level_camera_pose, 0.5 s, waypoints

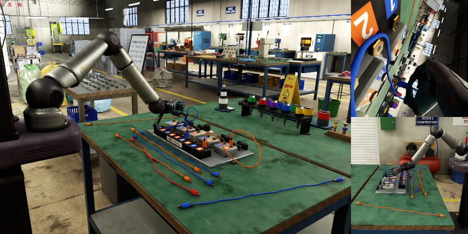R 66 398 1456, 91 34 25, -26 0 97, 0, tips 16 37 106, 19 53 108, 7 46 62, -11 44 55, -22 42 50. Base. Camera 510, 0 27 96, 100 0 0
R516599614591534525474500597000t500500500i500500500m500500500r500500500l500500500 B500500500

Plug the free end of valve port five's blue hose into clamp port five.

R517604615t503514493i503488492l500501499
